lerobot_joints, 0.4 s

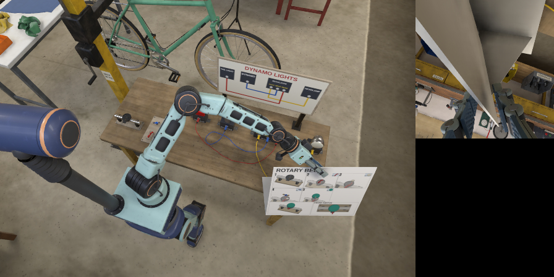R joints 17 48 -57 92 6 13 5, 319 -659 1105, -7 -81 -59, 82 29 -50, 27. Torso joints 398. Base. Camera -160 -368 2066, 44 19 -88, 33 -94 -4
{"j1.pos": 17.2, "j2.pos": 48.2, "j3.pos": -56.8, "j4.pos": 92.4, "j5.pos": 6.4, "j6.pos": 13.1, "j7.pos": 4.7, "grip.pos": 20, "t1.pos": 398.4, "forward.pos": 0.0, "left.pos": 0.0, "turn_left.pos": 0.0}

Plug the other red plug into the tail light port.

{"j1.pos": 17.2, "j2.pos": 48.2, "j3.pos": -56.8, "j4.pos": 92.4, "j5.pos": 6.4, "j6.pos": 13.0, "j7.pos": 4.7, "grip.pos": 0, "t1.pos": 398.3, "forward.pos": 0.1, "left.pos": 0.0, "turn_left.pos": 0.0}
